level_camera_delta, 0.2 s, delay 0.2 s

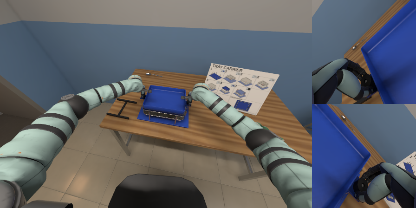R 223 522 482, 0 100 -1, 19 1 98, 23, tips 11 23 104, 18 59 105, 3 57 105. L -95 519 548, 0 100 -1, -5 -1 -100, 22, tips 12 -24 104, 18 -60 105, 3 -57 104. Base. Head 4 44. Camera 648, 0 75 67, 100 1 0

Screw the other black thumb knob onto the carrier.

R498499501501563500505t501496500i500503500m500502500 L499500501500563500502t499502500i500500500m500499500 B500500500 E499500
